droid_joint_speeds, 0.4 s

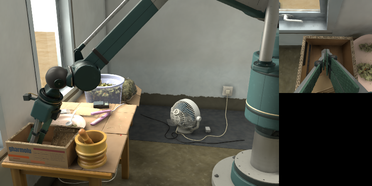R joints -77 71 132 -15 69 -144, 373 1128 56, 31 29 -90, 69 -72 0, 2. Torso joints 16. Camera -703 1375 642, 76 -54 -35, -58 -81 0

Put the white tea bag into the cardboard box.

[0.00, 0.02, 0.01, 0.00, 0.00, 0.00, 1.00, 0.000]
